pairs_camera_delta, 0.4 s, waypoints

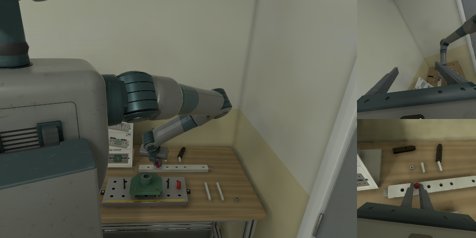R -108 232 1339, 5 54 84, 98 13 -14, 18. L -604 -232 908, 86 -9 50, 42 67 -60, 128. Base. Camera 805, 6 -91 -41

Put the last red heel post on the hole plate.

R: position x=-26 y=-40 z=-36 rotation rx=+0.0 ry=-2.5 rz=-1.0 grip=-18 | L: position x=+0 y=+0 z=+0 rotation rx=+0.1 ry=+0.0 rz=+0.0 | base forward=+0 left=+0 turn_left=+0.0
